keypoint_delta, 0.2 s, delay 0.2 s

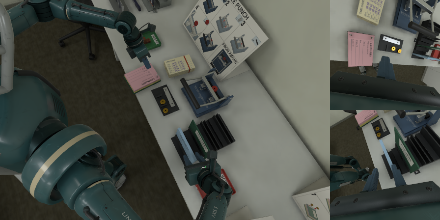R 143 789 133, -22 75 62, 97 8 25, 35. L -32 764 513, 35 92 -20, 39 -33 -86, 0. Base. Camera 1745, 5 93 38, 100 -5 0

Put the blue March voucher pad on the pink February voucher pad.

R527502506496520466489510487 L499497500504495487500500494 B500500500
